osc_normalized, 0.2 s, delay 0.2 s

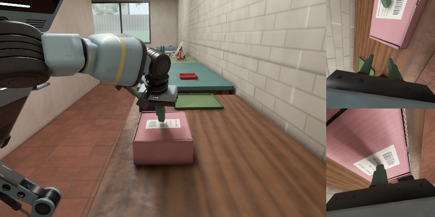R 655 4 99, 8 40 -91, -97 23 1, 0. L 581 156 146, 71 -1 -70, -70 0 -71, 40. Base. Camera 671 -669 358, -2 95 -32, 100 1 -1

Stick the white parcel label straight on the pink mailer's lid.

[-0.033, -0.001, -0.085, 0.000, 0.000, 0.000, 1.00, 0.000, 0.000, 0.000, 0.000, 0.000, 0.000, 0.27, 0.000, 0.000, 0.000]
